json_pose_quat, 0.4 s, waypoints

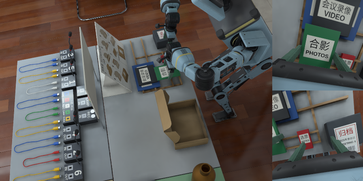R 457 -80 887, 20 -1 -98, 1 -100 1, 85. L 500 123 845, 20 1 -98, 3 -100 0, 104. Base. Camera 747 1270 2407, -1 -56 -83, -98 17 -10
{"right": {"position": [0.457, -0.080, 0.887], "rotation": [0.006, 0.995, 0.005, 0.102], "gripper": 0.085}, "left": {"position": [0.500, 0.123, 0.845], "rotation": [0.003, -0.995, -0.015, -0.100], "gripper": 0.104}, "base": [0.000, 0.000, 0.000]}

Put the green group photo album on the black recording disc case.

{"right": {"position": [0.456, -0.023, 0.857]}, "left": {"position": [0.592, 0.095, 0.842], "rotation": [0.003, -0.995, -0.011, -0.099], "gripper": 0.088}}
